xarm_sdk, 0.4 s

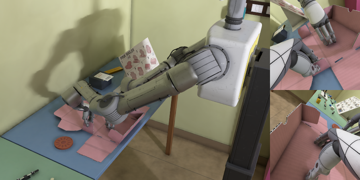R 567 1 16, 1 1 -100, 17 99 1, 95, tips 9 -6 134, 25 106 136, 7 105 134, -11 108 131. L 672 136 62, -4 8 -100, 0 100 8, 0, tips 17 -43 134, 24 -57 135, 6 -57 134, -11 -56 132. Base. Camera -142 1184 1051, 39 -77 -51, -88 -48 3
right.set_servo_cartesian([567.3, 0.9, 16.4, 179.4, 0.7, 170.3])
right.set_gripper_position(779)
right.move_thumb(9.4, -5.6, 134.0)
right.move_index(25.3, 106.2, 135.8)
right.move_middle(7.0, 105.0, 133.8)
right.move_ring(-11.2, 107.8, 131.1)
left.set_servo_cartesian([671.6, 135.6, 61.8, 175.6, -2.4, 179.9])
left.set_gripper_position(0)
left.move_thumb(17.3, -42.8, 134.0)
left.move_index(24.1, -56.9, 135.1)
left.move_middle(6.4, -57.3, 134.3)
left.move_ring(-11.2, -56.2, 132.1)
base.move(0.0, 0.0, 0.0)

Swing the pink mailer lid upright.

right.set_servo_cartesian([565.4, -2.2, 0.4, 182.0, 0.3, 170.2])
right.set_gripper_position(777)
right.move_thumb(9.4, -4.4, 134.3)
right.move_index(24.7, 106.6, 135.7)
right.move_middle(6.0, 107.0, 135.7)
right.move_ring(-11.2, 108.0, 131.1)
left.set_servo_cartesian([639.7, 136.3, 69.1, 175.9, 6.6, 180.1])
left.move_thumb(19.2, -64.6, 125.5)
left.move_index(22.4, -45.8, 130.3)
left.move_middle(6.3, -52.3, 132.5)
left.move_ring(-11.1, -51.9, 130.0)
